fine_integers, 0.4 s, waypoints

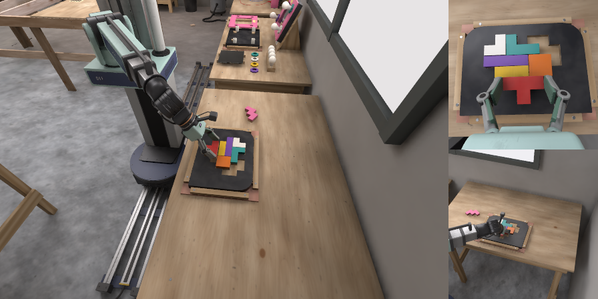R 447 506 64, 0 59 -81, 100 0 0, 76. Camera 977 604 642, -67 -8 -74, -11 99 0
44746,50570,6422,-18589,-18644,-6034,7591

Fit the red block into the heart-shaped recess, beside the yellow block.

44739,50567,5699,-18594,-18644,-6033,6528
